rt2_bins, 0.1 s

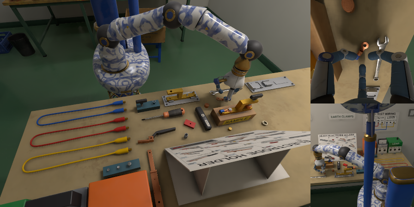R 408 523 27, 0 -1 -100, -87 50 -1, 30, tips 0 -23 133, 20 12 133, -20 12 132. Base. Camera 812 68 583, -61 14 -78, 22 98 1

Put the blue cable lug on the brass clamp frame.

0 128 128 123 128 128 126 200 128 128 128 128 128 128 128 128 128 128 128 128
